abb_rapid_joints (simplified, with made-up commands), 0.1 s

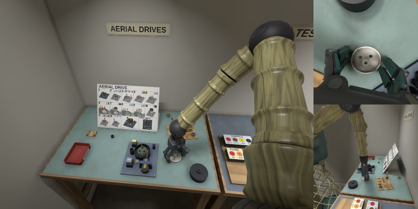R joints 121 45 11 123 -103 -33 72, 524 -365 839, -1 0 -100, 5 100 0, 90. Torso joints 774. Base. Head -28 39. Camera 126 -40 1633, 69 -36 -63, -46 -89 0
MoveAbsJ [120.8,45.5,10.9,123.4,-103.0,-32.7,72.1], v10, fine, tool0;
g_MoveTo 90.4;
Set_torso [773.6];
Set_base [0.0,0.0,0.0];
Set_head [-27.5,39.4];

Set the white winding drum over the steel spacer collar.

MoveAbsJ [120.7,45.4,11.0,123.4,-102.9,-32.6,72.1], v10, fine, tool0;
g_MoveTo 63.4;
Set_base [0.1,0.0,0.0];
